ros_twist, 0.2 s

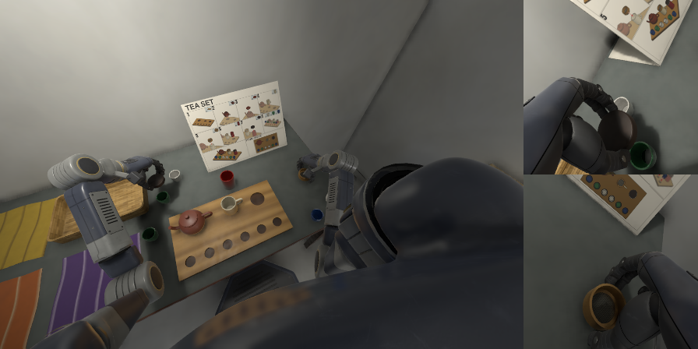R 410 -390 29, 1 0 -100, 100 -1 1, 64, tips 15 5 125, 24 84 125, 6 84 125, -10 40 66, -22 39 60. L 558 176 143, 0 0 -100, -82 57 0, 48, tips 16 -15 124, 24 -78 125, 7 -78 125, -10 -43 56, -22 -42 51. Base. Head -25 56. Camera 96 -30 674, 50 -23 -83, -42 -91 0

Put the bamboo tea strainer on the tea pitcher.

right_twist: {linear: {x: 0.000, y: 0.000, z: 0.000}, angular: {x: 0.00, y: 0.00, z: 0.00}}
right_gripper: {position: 0.057}
right_thumb: {thumb_x: 0.000, thumb_y: 0.012, thumb_z: 0.000}
right_index: {index_x: 0.000, index_y: -0.017, index_z: 0.000}
right_middle: {middle_x: 0.000, middle_y: -0.016, middle_z: 0.000}
right_ring: {ring_x: 0.000, ring_y: 0.000, ring_z: 0.000}
right_little: {little_x: 0.000, little_y: 0.000, little_z: 0.000}
left_twist: {linear: {x: 0.000, y: 0.000, z: 0.000}, angular: {x: 0.00, y: 0.00, z: 0.00}}
left_gripper: {position: 0.033}
left_thumb: {thumb_x: 0.000, thumb_y: 0.000, thumb_z: 0.000}
left_index: {index_x: 0.000, index_y: 0.000, index_z: 0.000}
left_middle: {middle_x: 0.000, middle_y: 0.000, middle_z: 0.000}
left_ring: {ring_x: 0.000, ring_y: 0.000, ring_z: 0.000}
left_little: {little_x: 0.000, little_y: 0.000, little_z: 0.000}
cmd_vel: {linear: {x: 0.000, y: 0.000}, angular: {z: 0.00}}
head: {pan: 0.00, tilt: 0.00}
